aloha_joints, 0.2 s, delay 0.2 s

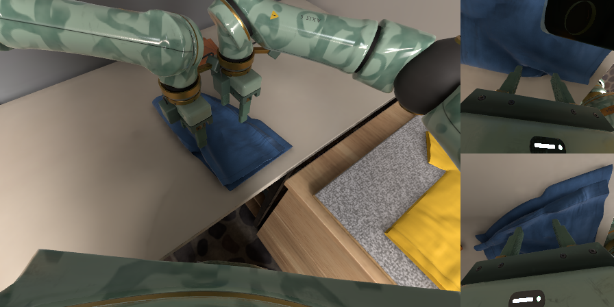R joints 93 5 -86 79 -134 112 84, 511 28 178, 0 1 -100, -74 -68 -1, 60. L joints 109 33 -106 116 118 -92 61, 432 114 178, 0 0 -100, -74 -67 0, 59. Torso joints 262. Base. Head 5 60. Camera 165 6 559, 50 4 -87, 9 -100 0
[1.900, 0.574, -1.844, 2.026, 2.065, -1.604, 1.073, 0.54, 1.631, 0.092, -1.500, 1.377, -2.344, 1.946, 1.470, 0.54, 0.262, 0.000, 0.000, 0.000, 0.089, 1.049]

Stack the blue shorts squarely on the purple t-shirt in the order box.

[1.853, 0.559, -1.863, 2.008, 2.005, -1.582, 1.073, 0.54, 1.593, 0.093, -1.513, 1.368, -2.361, 1.911, 1.480, 0.54, 0.262, 0.000, 0.000, 0.000, 0.090, 1.049]
